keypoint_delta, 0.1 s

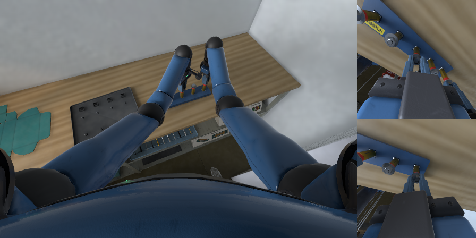R 162 646 603, 0 100 0, 62 0 78, 18. L 21 647 549, 0 100 0, 62 0 78, 18. Base. Camera 756, 0 88 47, 100 0 0

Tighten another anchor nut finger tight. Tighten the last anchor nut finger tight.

R500500501506501521496501477 L500500500495501477505500521 B500500500
